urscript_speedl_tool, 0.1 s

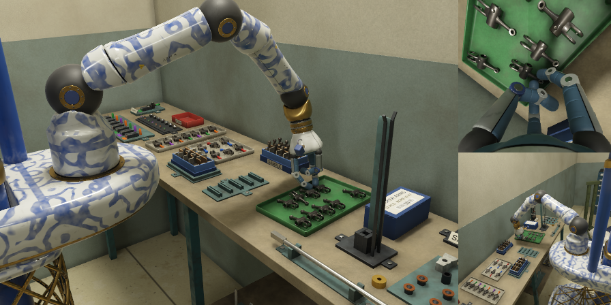R 213 519 1060, 20 95 -22, -64 30 71, 21, tips 0 29 102, 12 6 145, -12 6 145. Base. Camera 539, -1 37 93, 100 4 0

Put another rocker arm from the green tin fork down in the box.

speedl(in_tool([0.000, 0.000, 0.000, 0.00, 0.00, 0.00]), a=5)
rq_move(207)
set_thumb([0.000, 0.000, 0.000])
set_index([-0.055, -0.031, -0.016])
set_middle([0.055, -0.025, -0.016])
set_base([0.000, 0.000, 0.00])
